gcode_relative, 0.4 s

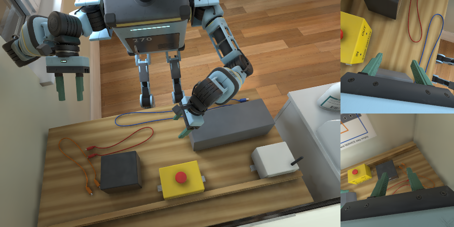R 561 -249 355, 75 -10 -65, -11 -99 3, 46. L 592 80 142, 8 -47 -88, -99 -16 0, 72. Base. Camera 964 61 869, -51 -1 -86, 8 99 -6

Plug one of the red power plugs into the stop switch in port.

T1 G91 G1 X30.0 Y-24.7 Z-83.9 A0.6 B2.9 C-14.9 S46.4
